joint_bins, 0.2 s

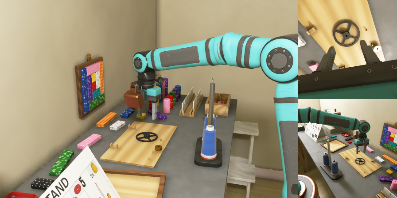R joints 10 8 95 0 77 -103, 726 -122 111, -1 -1 -100, -100 -4 1, 60. Base. Camera 31 867 572, 54 -78 -31, -82 -57 0

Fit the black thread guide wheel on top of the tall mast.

128 130 134 129 120 126 138 128 128 128
